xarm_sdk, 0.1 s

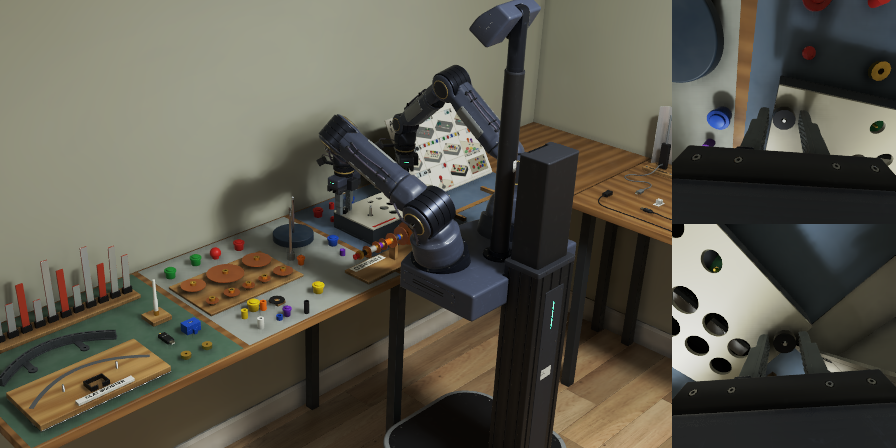R 560 -235 78, 0 -1 -100, 78 -63 0, 35. L 561 39 77, 0 0 -100, 12 -99 0, 35. Base. Camera -1454 1953 1372, 66 -61 -44, -68 -73 0
right.set_servo_cartesian([559.8, -235.4, 77.6, 179.9, 0.3, 51.1])
right.set_gripper_position(273)
left.set_servo_cartesian([561.0, 38.6, 77.3, 179.8, 0.3, 7.1])
left.set_gripper_position(272)
base.move(0.0, 0.0, 0.0)

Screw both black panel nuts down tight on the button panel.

right.set_servo_cartesian([560.4, -235.5, 77.7, 180.4, 0.2, 78.2])
left.set_servo_cartesian([560.8, 37.9, 77.6, 180.0, 0.5, 29.8])
